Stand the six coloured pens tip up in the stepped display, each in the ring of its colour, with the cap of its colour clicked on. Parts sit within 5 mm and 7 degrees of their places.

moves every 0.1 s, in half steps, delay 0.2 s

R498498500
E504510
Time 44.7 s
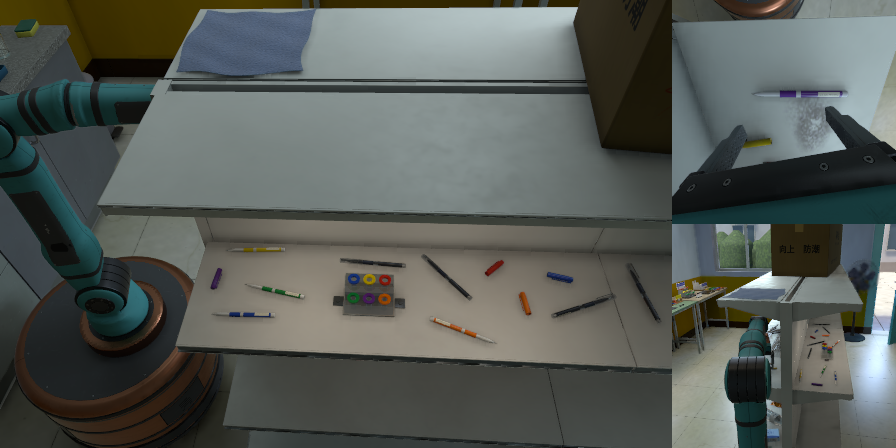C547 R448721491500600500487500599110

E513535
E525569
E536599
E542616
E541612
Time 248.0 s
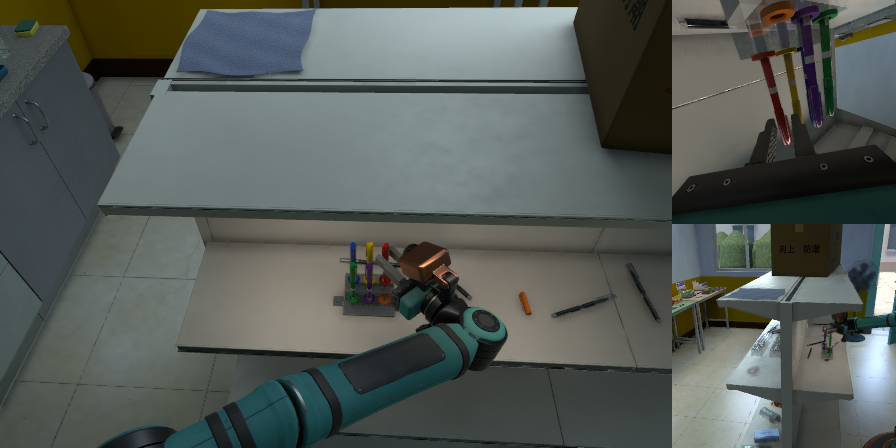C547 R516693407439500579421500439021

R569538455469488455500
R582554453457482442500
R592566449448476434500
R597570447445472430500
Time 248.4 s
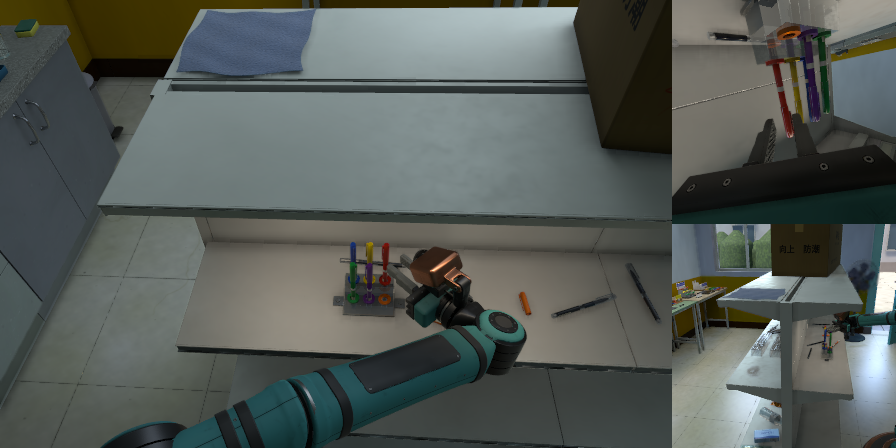C547 R525696401437517576424506435024

R601572444442468431500
R602570442443466433500
R597566444444466440500
R588562451450468450500
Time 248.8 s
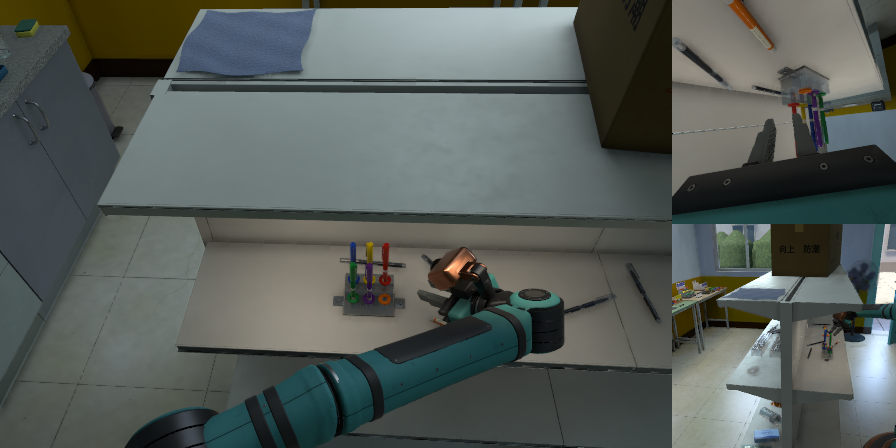C547 R540708393441559555438510422024

R567550463460474462500
R546540475470482473500
R524524485
hold
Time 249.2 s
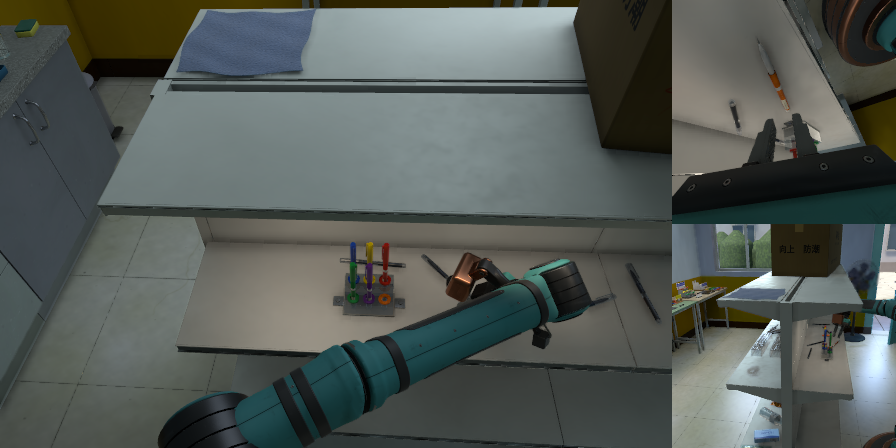C547 R554717386453584527454503411024

R501502497496498497500
hold
hold
hold
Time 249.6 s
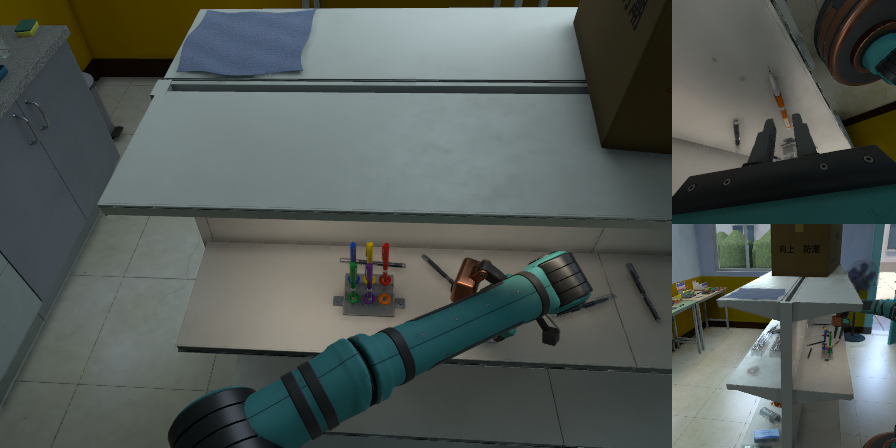C547 R556720384457588521457500410024

R497498499
R497500499
R497506499
R497516499
R496528502
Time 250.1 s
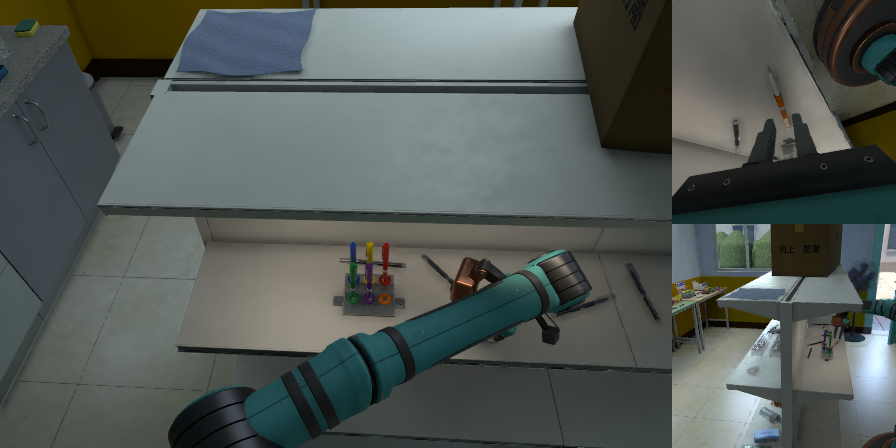C547 R556720384457588521457500410024

R496538502
R496534502
R497526499
hold
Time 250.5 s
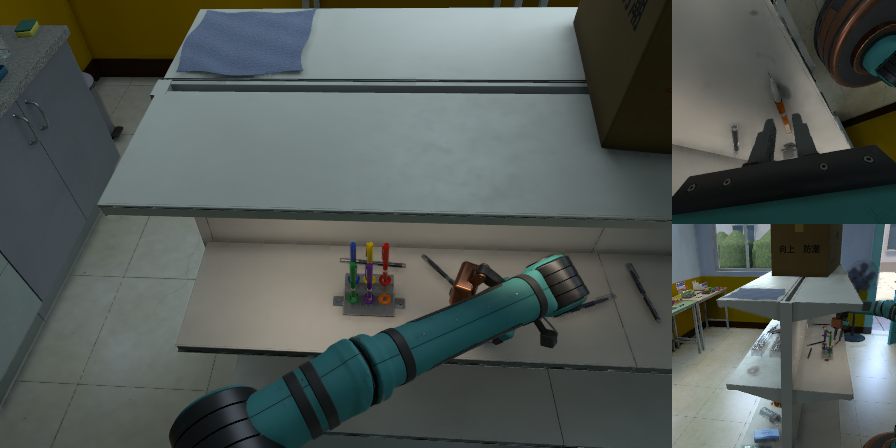C547 R556725385457588521457500410024

R497504499
R497500499
R497498499500500500484
R497498499
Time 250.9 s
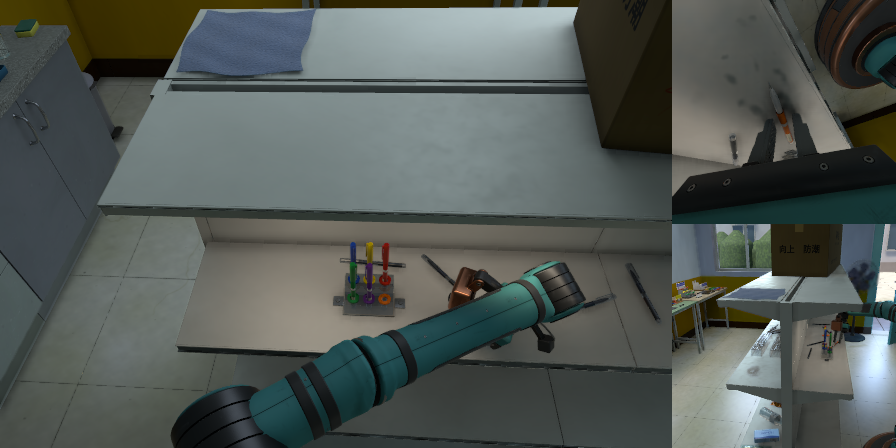C547 R556727384457588521457500410024

hold
hold
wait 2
R497486499502500499497
R496472500500504500500
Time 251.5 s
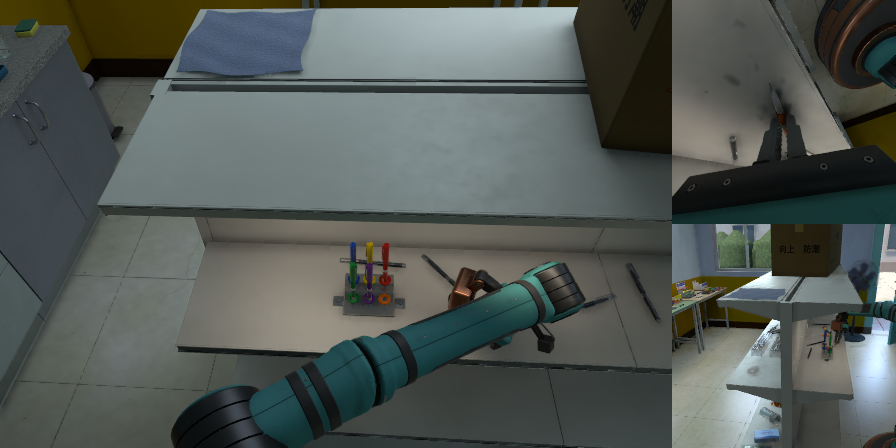C547 R556727384457588521457500410009

R490458503495516504500
R482452504487534511500
R472452507480554519500
R465454508474568526500
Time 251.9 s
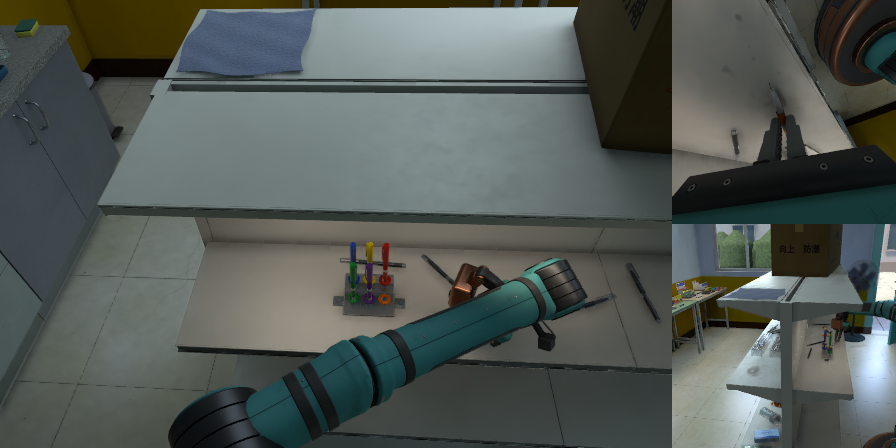C547 R555723385456587522451497413008

R461458509469578533500
R459462510468580537500
R458466512466582537500
R459468511465580538500
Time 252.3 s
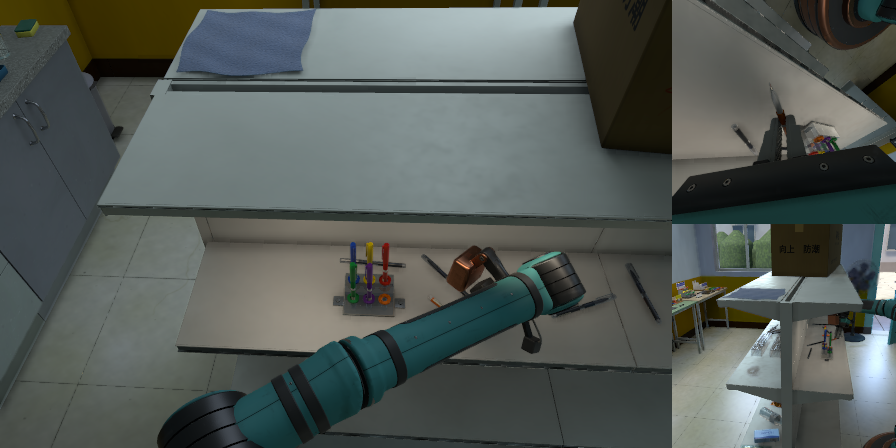C547 R550716386452584527424476440008

R458470512463580541500
R459472512463578542500
R459472510461576544500
R457472510459574545500
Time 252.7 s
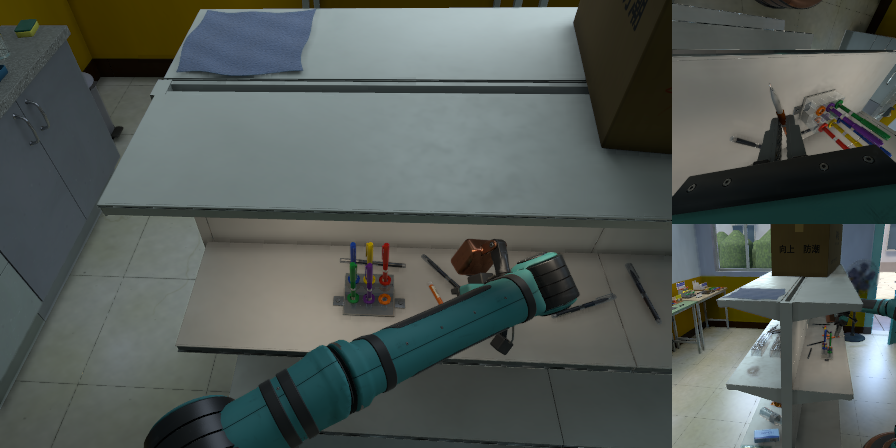C547 R544712388448579533415450484008

R457472510458572546500
R457472510456572548500
R459472510456570548500
R458472509454570550500
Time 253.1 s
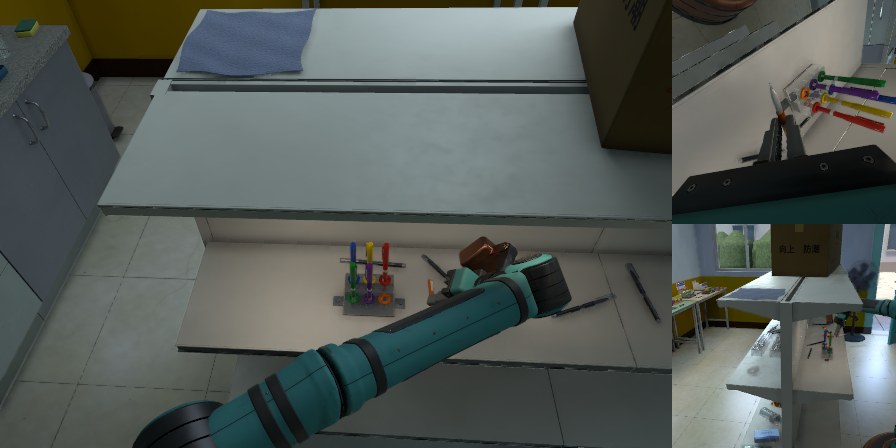C547 R537708390443573538433432529008

R459472511454568550500
R459472509453566552500
R459474510451564554500
R458474510451562555500
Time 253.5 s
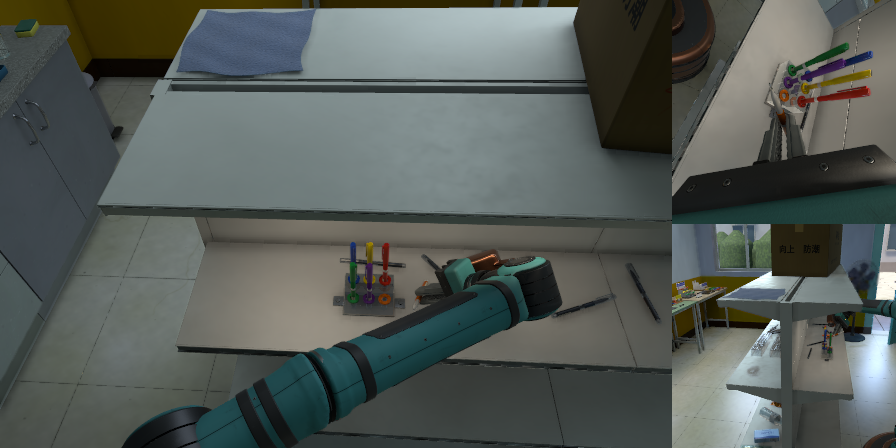C547 R531704392439567543470431566008

R458474512449560555500
R459472512449558555500
R459474514447556557500
R458478515447556558500
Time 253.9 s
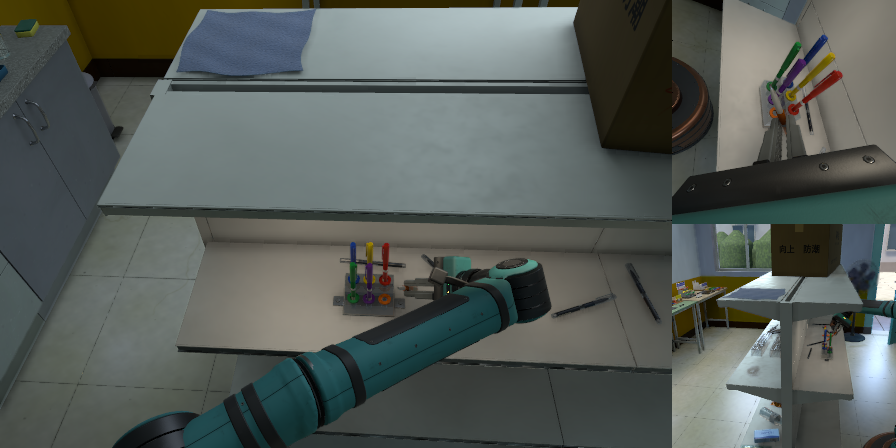C547 R525700393435560547515450585008

R459484518451550555500
R463490521458544551500
R472498521469534540500
R480504517479524528500
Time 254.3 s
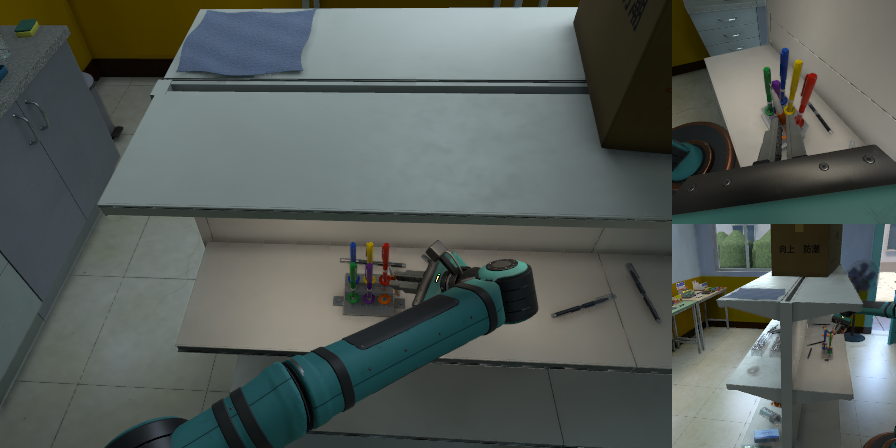C547 R519697396431552551550484585008

R488504510
R493500505496506508500
hold
R497498500
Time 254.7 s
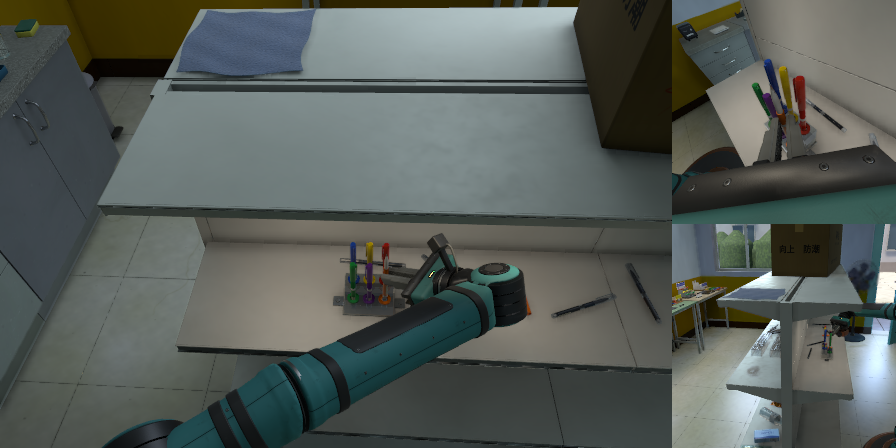C547 R517698399431548553560498580008

hold
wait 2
R499506498
R500514500499500498500
R500520500
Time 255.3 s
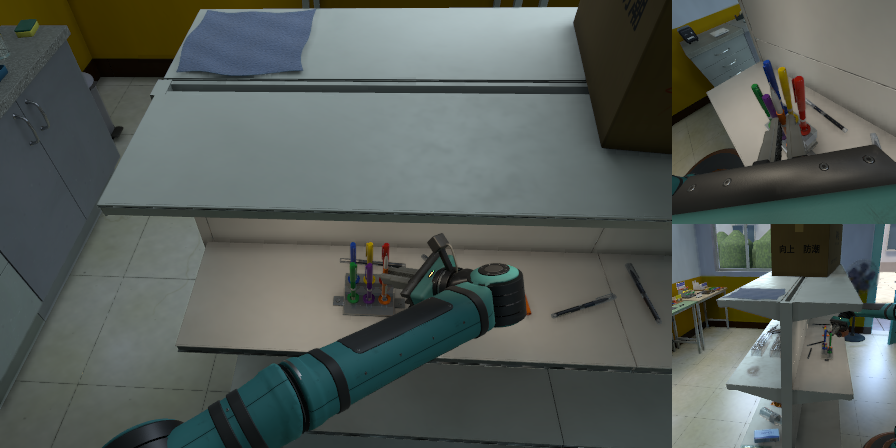C547 R517698399430548553560499580008

R500522500
R499530498
R499540498
R499546498
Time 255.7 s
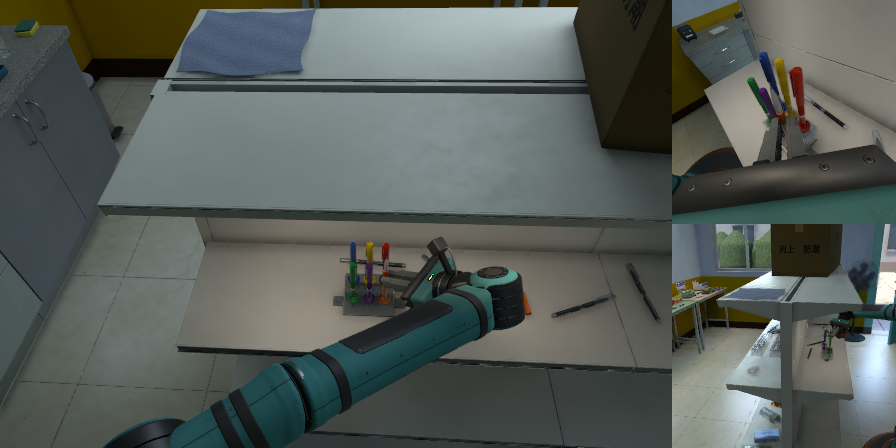C547 R517702399430548553560499580008

R499544498
R499530498
hold
hold
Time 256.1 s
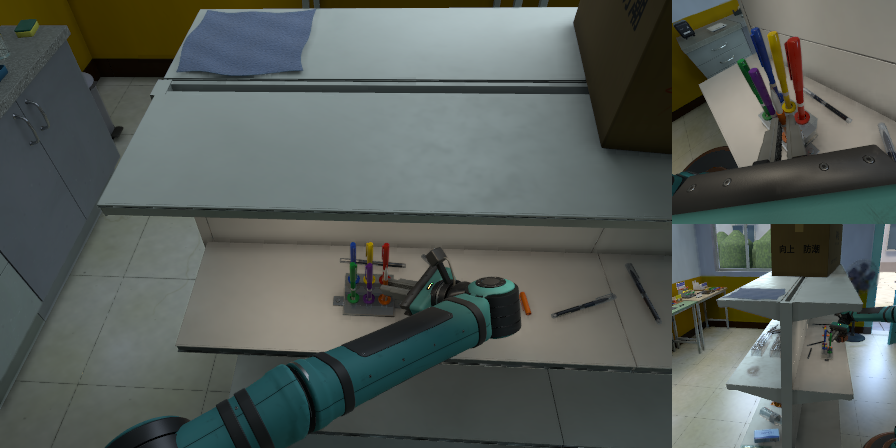C547 R517709399430548553560499580008

R497500500
hold
hold
R497498500500500500509
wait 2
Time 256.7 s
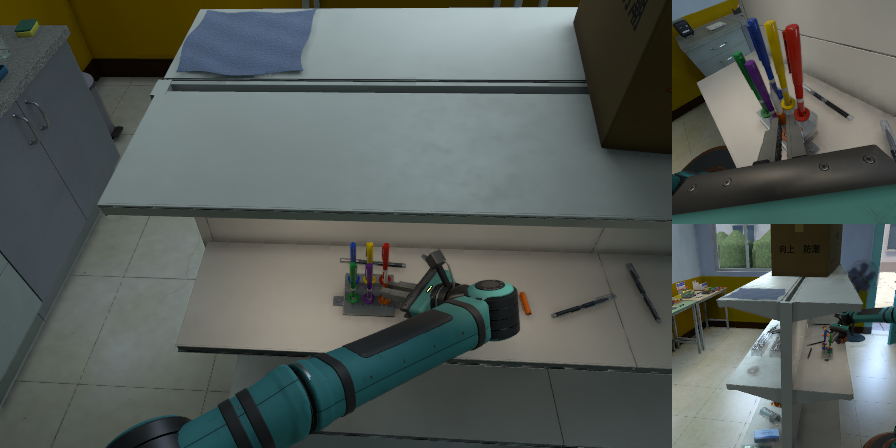C547 R517710399431549553560499580008

hold
hold
hold
R508496491
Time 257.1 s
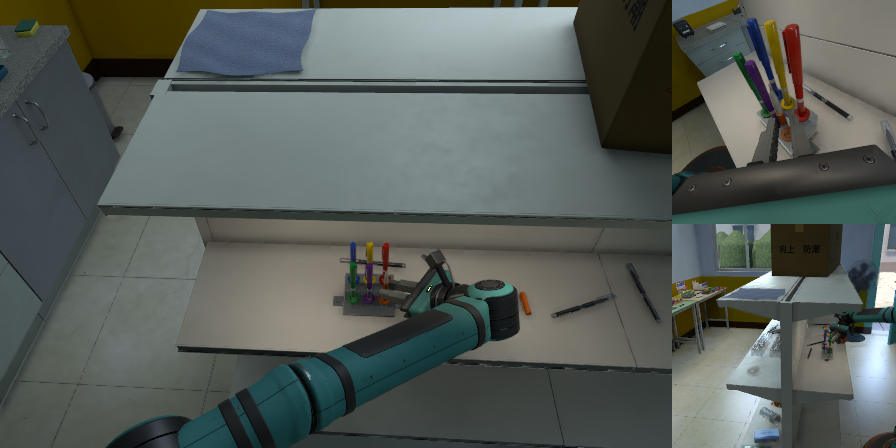C547 R517710399430548553560499580017

R521494484502498499500
R543494478506492488500
R563498478514484475511
R581504485521472457500
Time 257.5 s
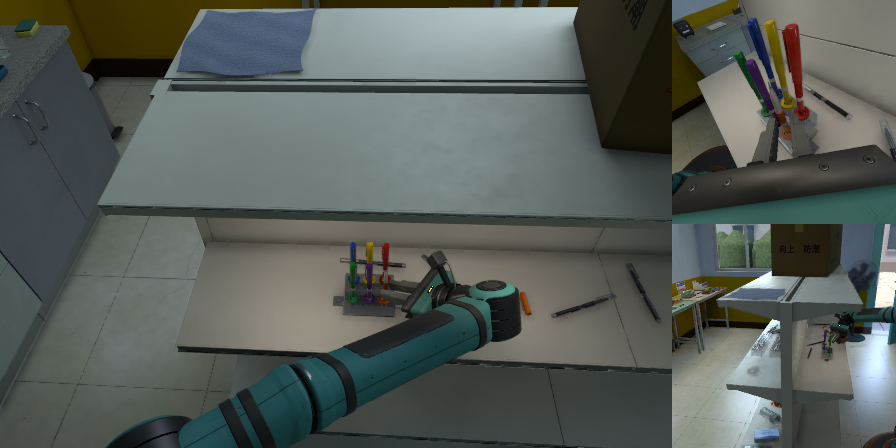C547 R519709398430549553560498580017

R592510492529460443500
R597516499533452436500
R598518503534446433500
R596520505532442435500
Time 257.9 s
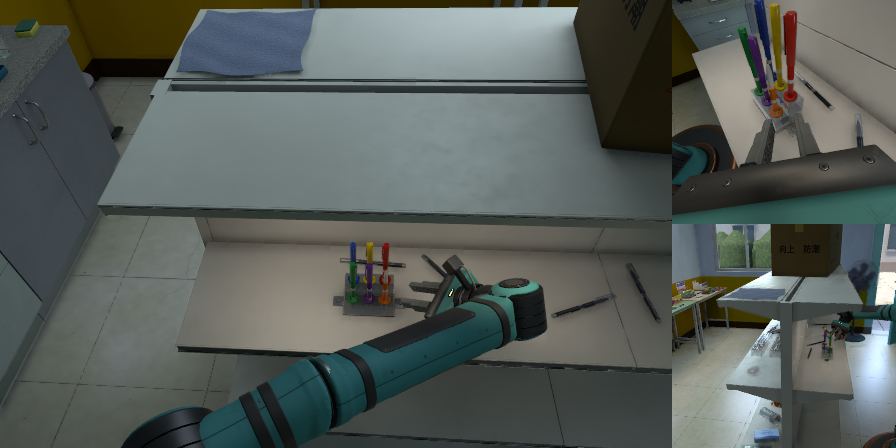C547 R532710395435558549544477587028

R595520506529438435500
R594520508527434437500
R591518509524432439500
R592518508522428441500
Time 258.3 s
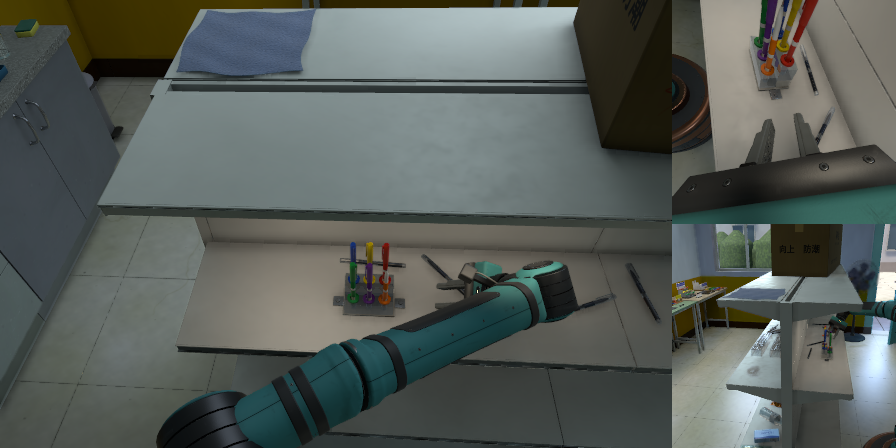C547 R547714396444572541503453588028

R592518509521426443500
R592518509517424445500
R590518509513424446500
R588516508509422447500
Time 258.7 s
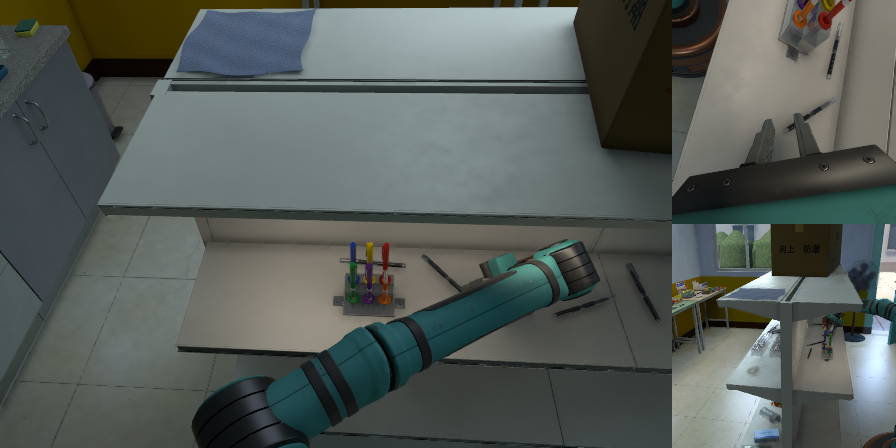C547 R562717398455584530454449573028

R588514508504420448500
R583512509496420450500
R578510510491422449500
R568504510486430452500
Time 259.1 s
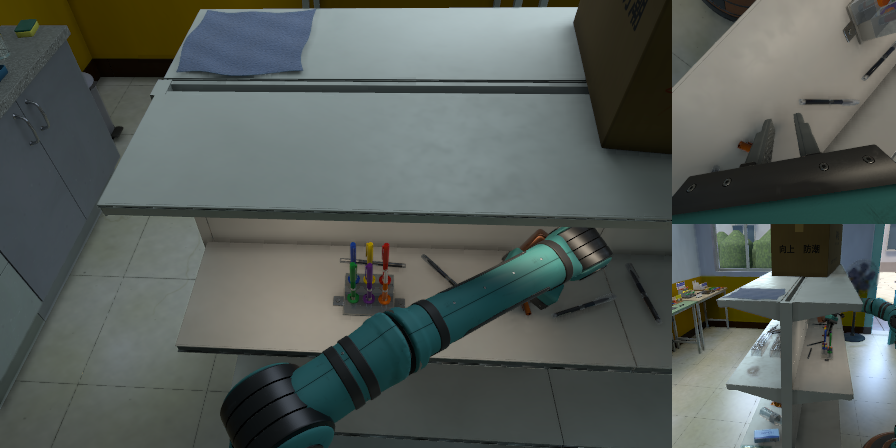C547 R577720399471594518416465542028

R555498508484440455500
R538494509487456464500
R525492505491470473500
R512492503495484484500
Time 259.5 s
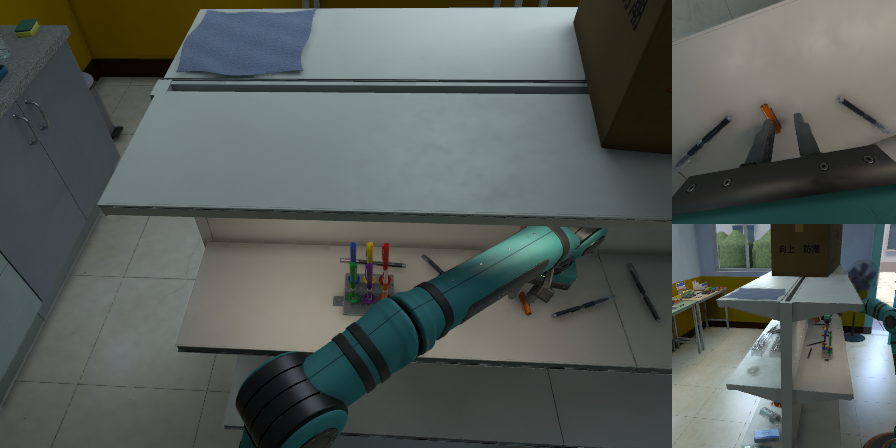C547 R588721400491600504401491509028

hold
hold
hold
hold
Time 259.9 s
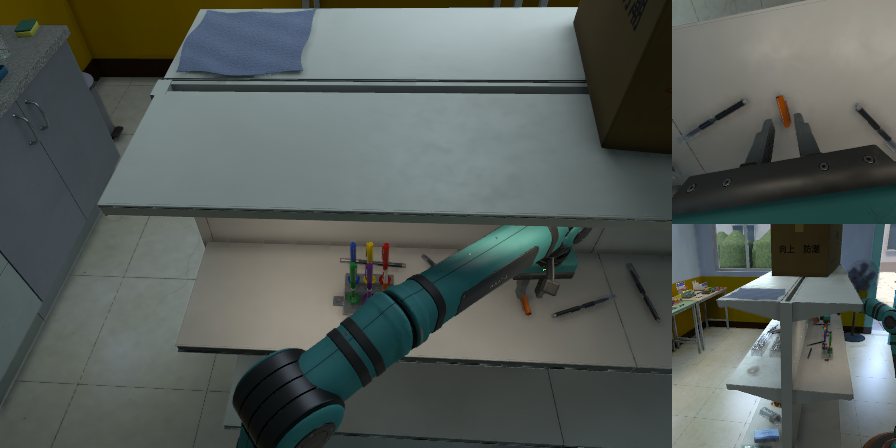C547 R590721401500600500400500499028

R496506500
R496516500
R496532500
R496540500
R496538500
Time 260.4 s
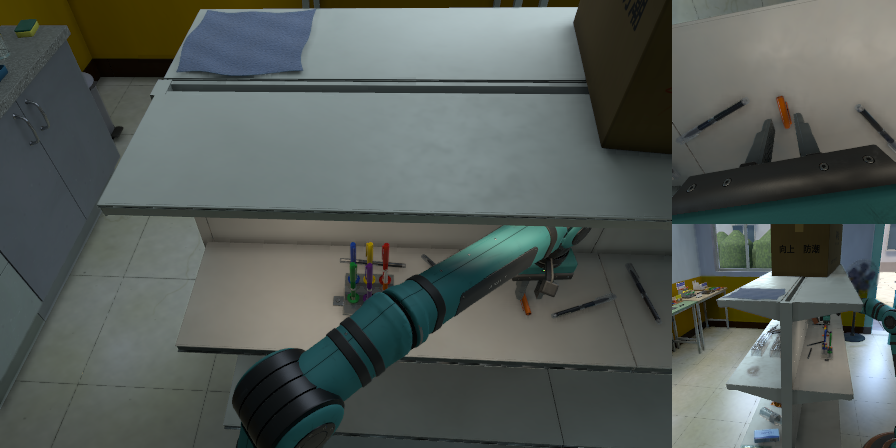C547 R590723401500600500400500499028

R496526500
R496512500
R496504500
hold
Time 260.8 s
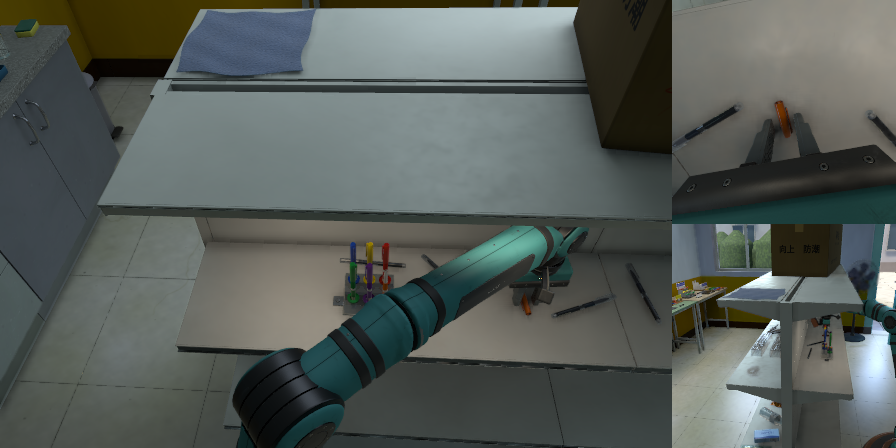C547 R590728401500600500400500499028

R498498500500498500472
hold
hold
hold
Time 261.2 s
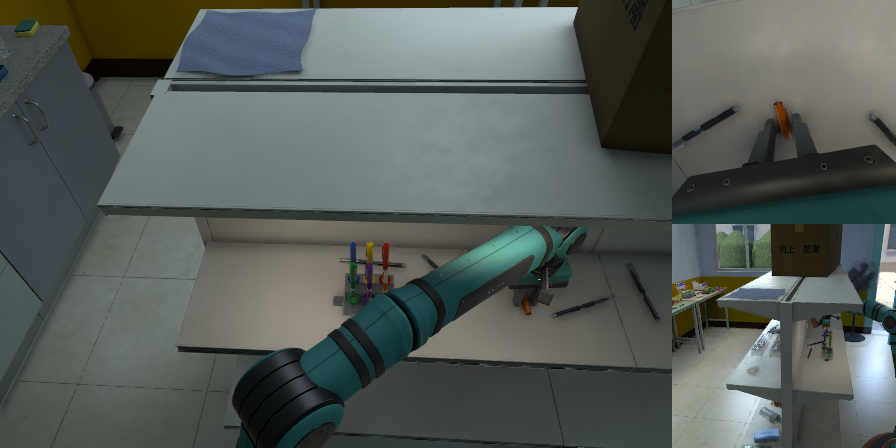C547 R590729401500600500400500498012

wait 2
R496484500
R494472500502500502500
R478462500512500514500
R454460497523500529500
R422456498541494543500
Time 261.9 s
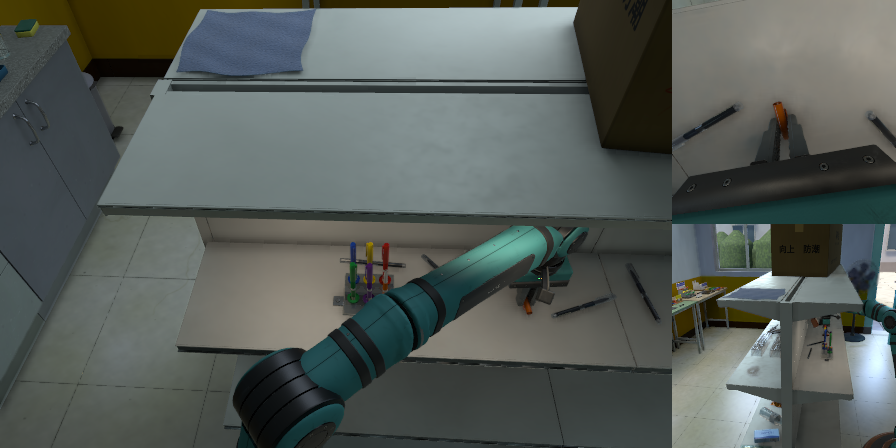C547 R590726401500600501400500498012

R390448502557488553500
R366432504570482554500
R350418503579476551500
R343404503586474541500
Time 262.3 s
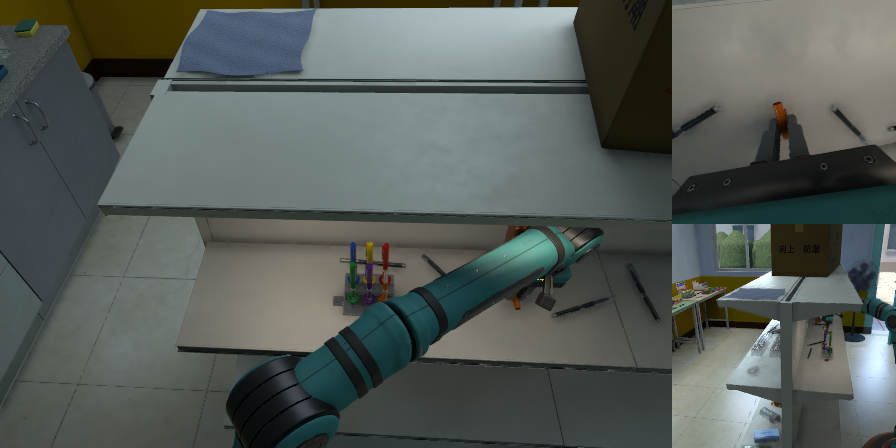C547 R578720401477595521403479492012

R339396503590474534500
R339390500592476527500
R340388498595478524500
R344390494596480519500
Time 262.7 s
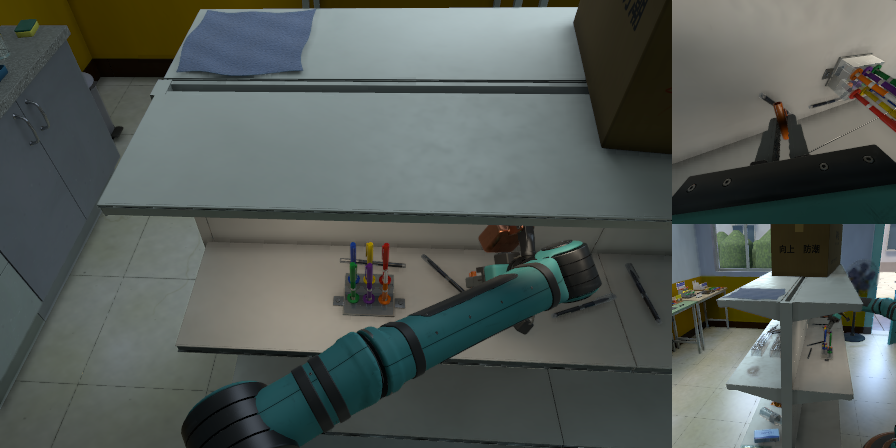C547 R554706402453570555412467466012

R349394492596484515500
R364408489589488511500
R384428487578494509500
R414456490560496506500
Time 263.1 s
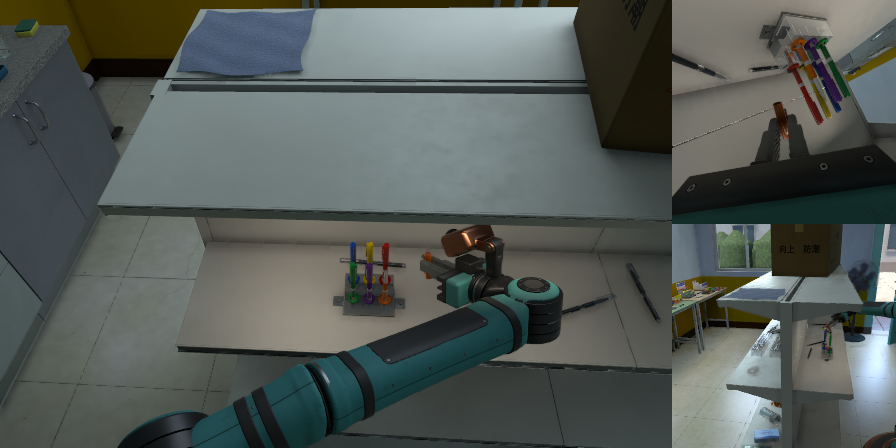C547 R530689401441530575419482444012

R442482491542498504500
R466496495523500503500
R484500495512500501500
hold
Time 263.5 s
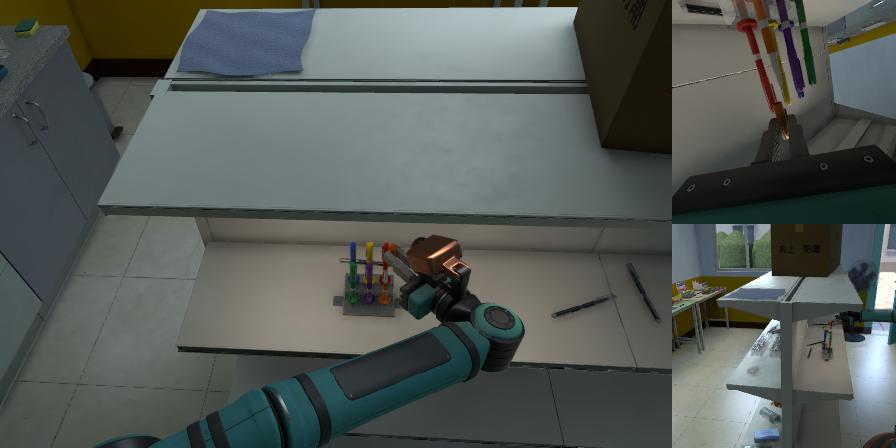C547 R517682400439503579421499439012

hold
hold
R497506498
R497514498500498500500
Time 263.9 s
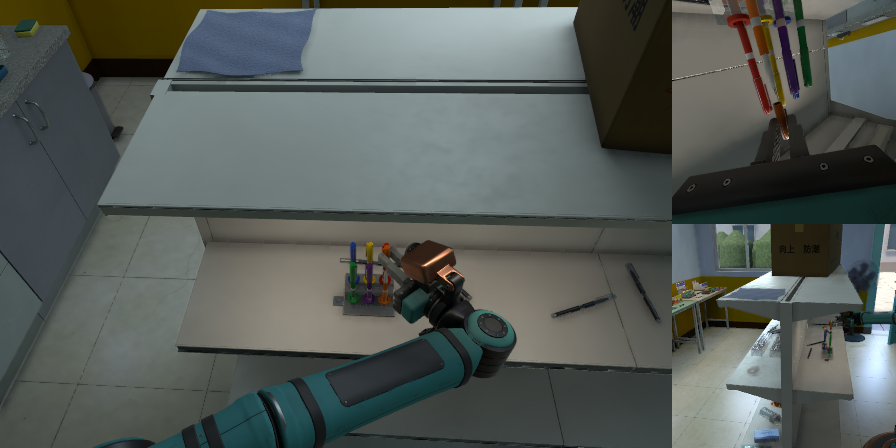C547 R516683400439500579421501439012

R498522496
R498526499
R498534499
R498542499
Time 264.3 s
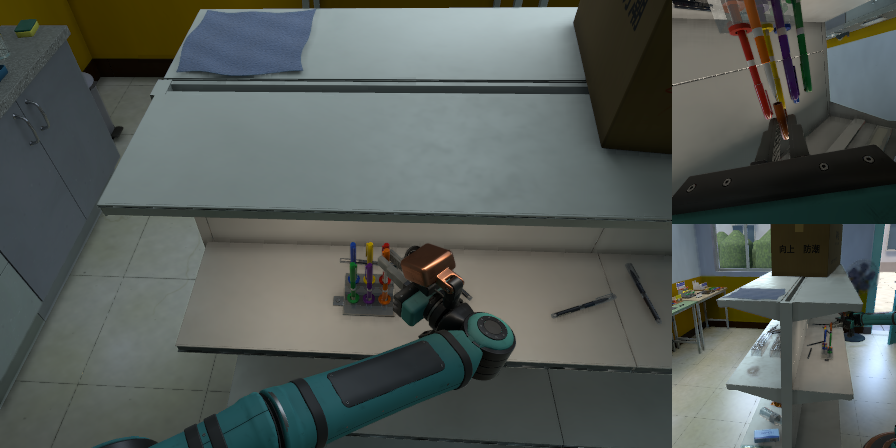C547 R516686399439500579421500439012

R497546498
R498544499
R498536499
R498528499
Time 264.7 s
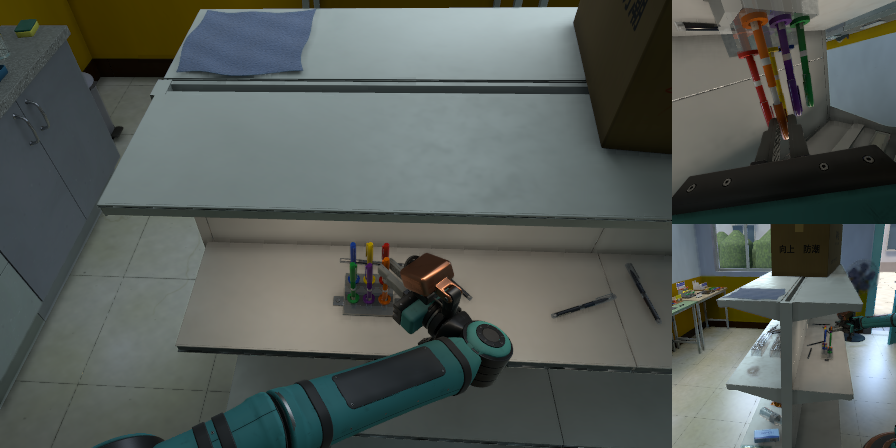C547 R516692399439500579421501439012

R498524499498500499500
R498518499497500498500
R497514500
hold
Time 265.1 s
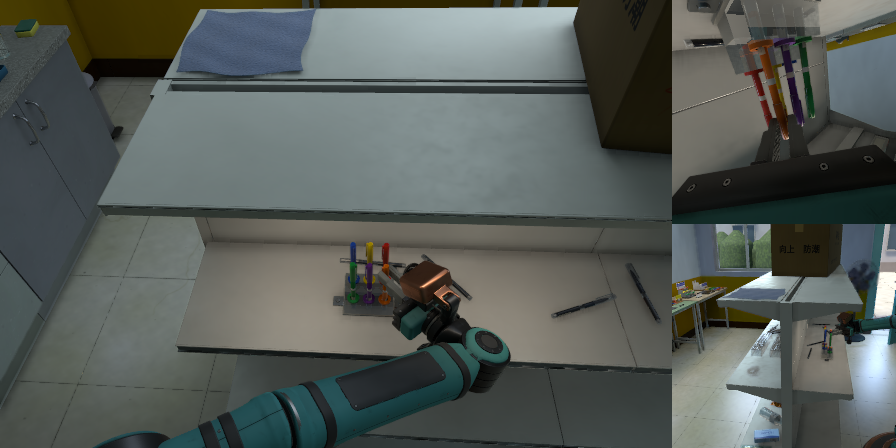C547 R516696399439500579421501439012

R499508502496500499500
R498502499497500500500
R498494499
R497490498
R496488499500500500500
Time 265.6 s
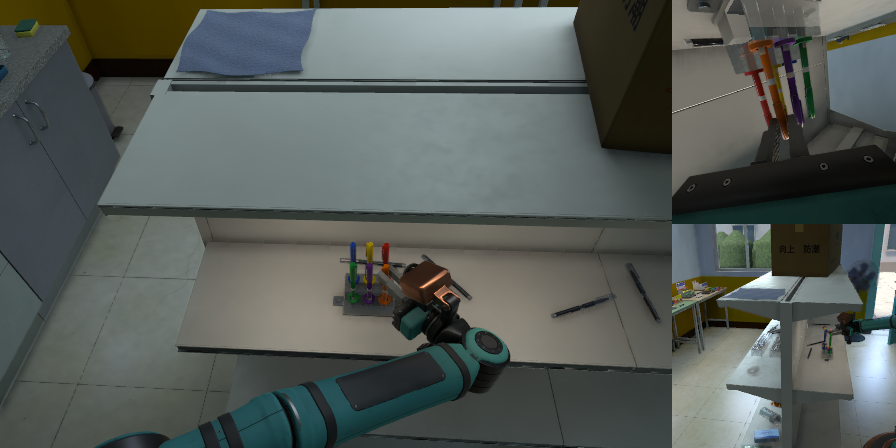C547 R516696399439500579421501439012

hold
hold
R498496499
hold
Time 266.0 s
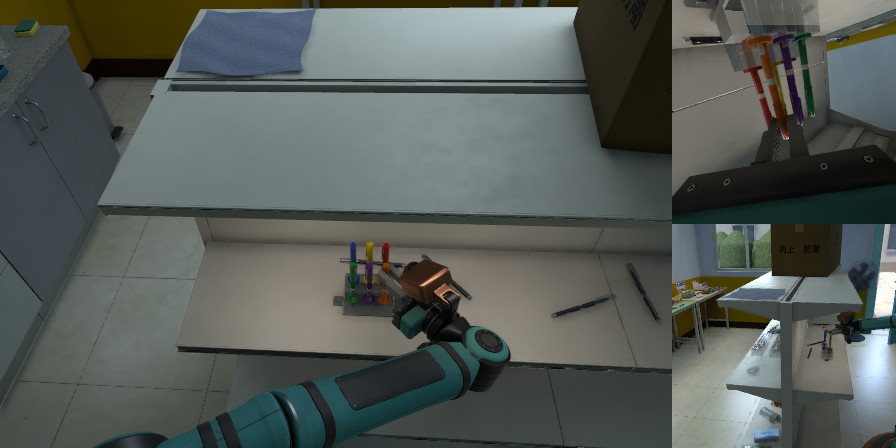C547 R516695399439500579421501439012

hold
R498502499
R500504497500500500510
R500506497500500500509
hold
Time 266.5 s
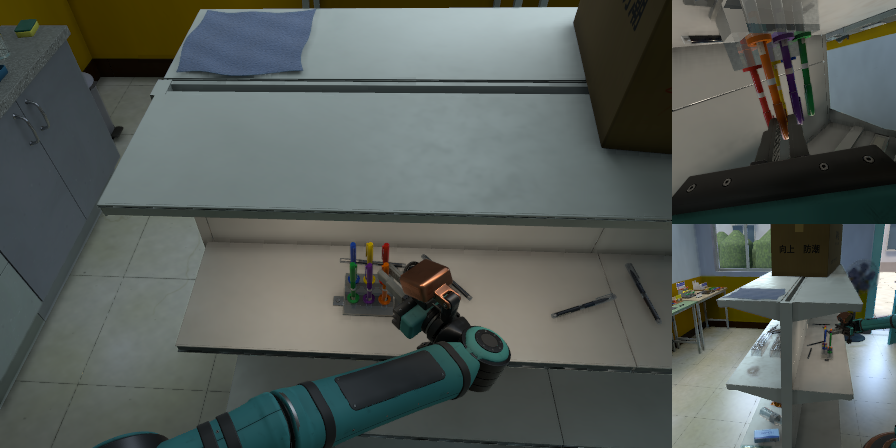C547 R516695399439500579421500439022

R498500499
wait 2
R503496492
R511492483
R523486467
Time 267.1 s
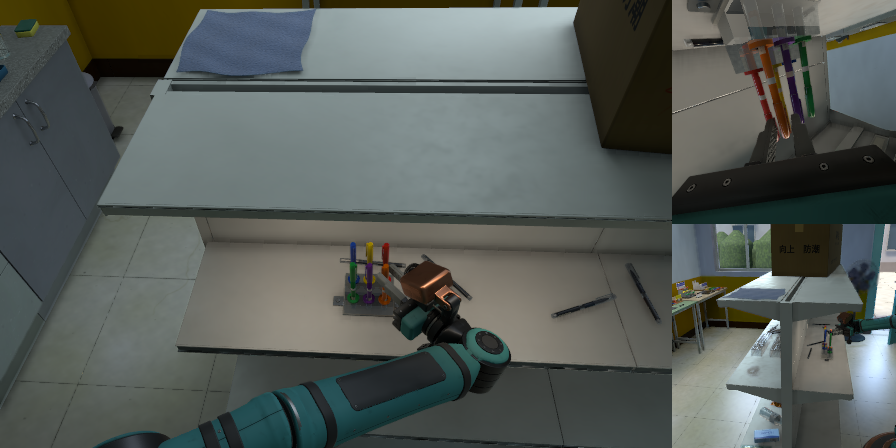C547 R516696399439500579421500439021

R534478453500500500539
R549466434
R560456420
R562450414
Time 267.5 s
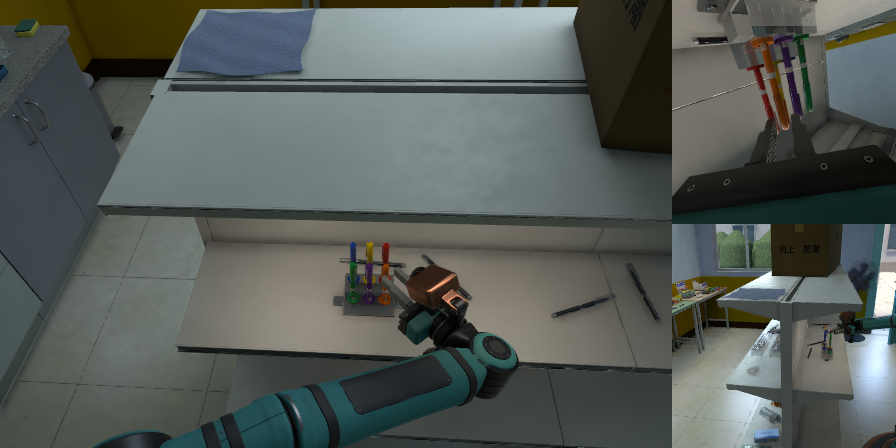C547 R520694394439500579421500439040

R557452420
R542462439
R529474456
R514484475
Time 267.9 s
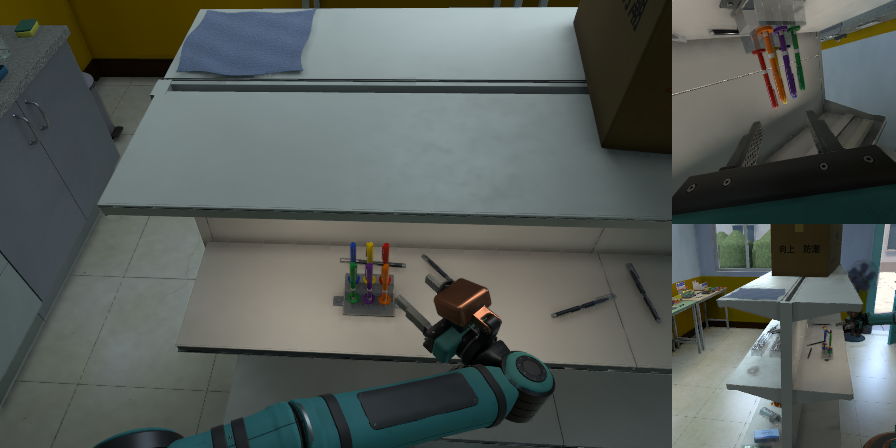C547 R530687381439500579421500439060

hold
R500496497
hold
hold
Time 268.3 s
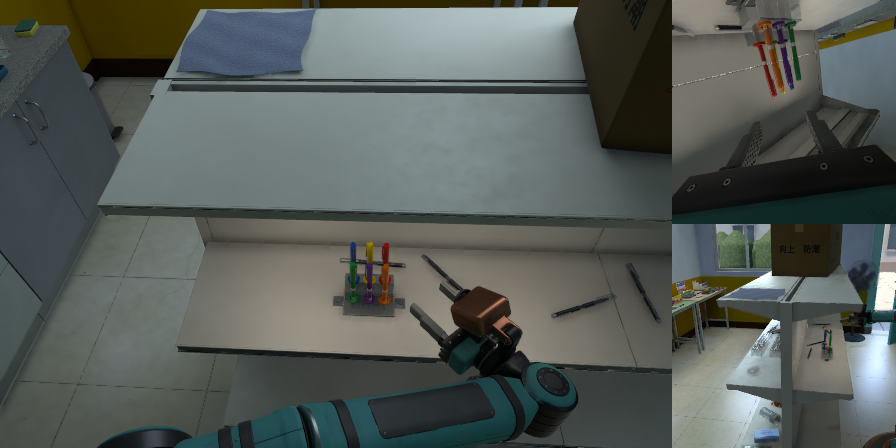C547 R533684377439500579421500439060

hold
hold
hold
hold
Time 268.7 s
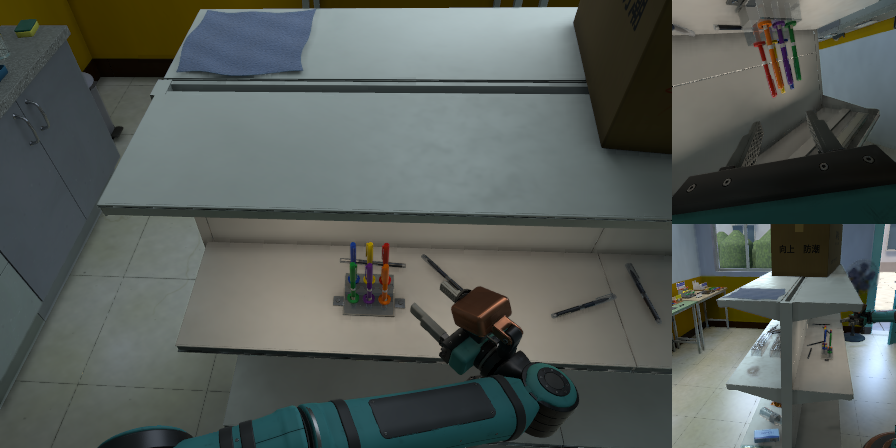C547 R533684377439500579421500439060

hold
hold
hold
hold
